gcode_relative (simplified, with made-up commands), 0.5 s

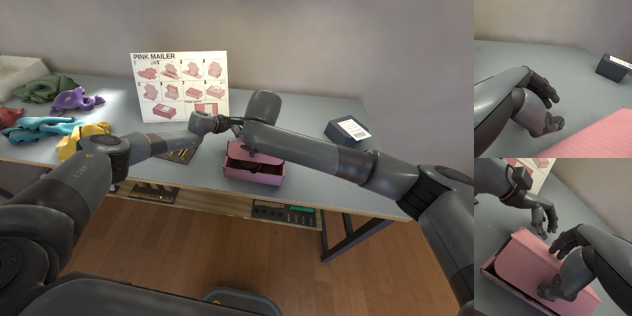R 570 35 144, -12 0 -99, 99 2 -12, 57, tips 17 10 123, 27 84 125, 6 84 124, -13 40 66. L 706 61 54, -16 -76 -63, -98 21 -1, 24, tips 17 -26 123, 25 -67 125, 6 -67 125, -13 -40 66. Base. Head 10 50. Camera 126 13 608, 63 11 -77, 17 -98 0

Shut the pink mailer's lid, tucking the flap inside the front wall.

T1 G91 G1 X0.0 Y0.0 Z0.0 A0.0 B0.0 C0.0 S56.4
T1 M100 (thumb) -1.3 -2.2 0.7
T2 G91 G1 X-14.6 Y-4.3 Z-0.9
